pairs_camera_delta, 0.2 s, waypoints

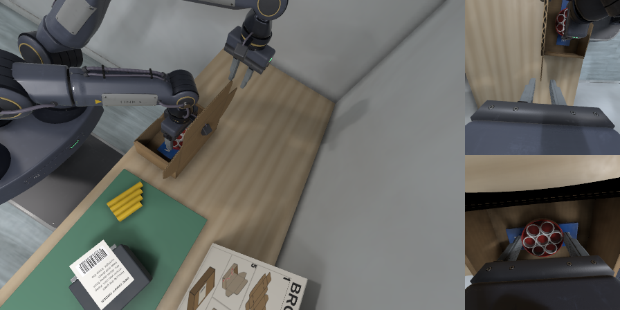R -173 -62 710, -25 41 88, -51 72 -48, 85. L 16 -211 611, -26 43 86, -82 -56 3, 29. Base. Camera 1461, 24 -41 -88

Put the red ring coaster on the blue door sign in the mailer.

R: position x=+0 y=+0 z=+1 rotation rx=+0.0 ry=+0.1 rz=-0.1 grip=+13 | L: position x=+0 y=+0 z=+0 rotation rx=+0.0 ry=+0.1 rz=+0.0 | base forward=+0 left=+0 turn_left=+0.0
